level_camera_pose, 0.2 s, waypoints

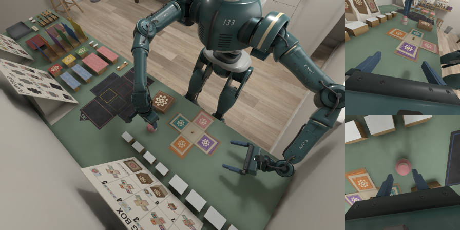R -170 754 386, 0 100 0, -75 0 66, 52. L 195 774 226, -84 38 39, 43 1 90, 110. Base. Camera 1643, -7 87 49, 100 8 0
R457688347500600500425500566052 L549694306416538539543501590110 B500500500

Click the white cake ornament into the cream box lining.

R456690346500600500425500566047
